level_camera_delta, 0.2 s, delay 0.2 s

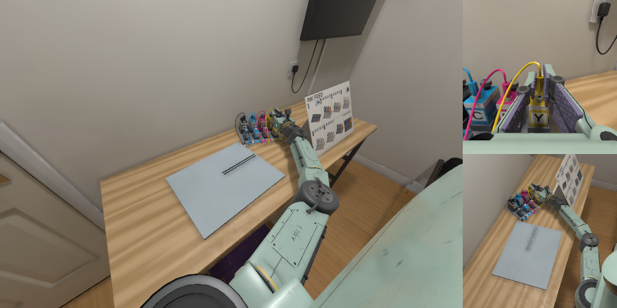R 248 405 817, -20 -2 98, 98 -2 20, 11. Base. Head -32 41. Camera 527, 0 66 75, 100 0 0

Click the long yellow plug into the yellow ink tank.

R500504500501500500496 B500500500
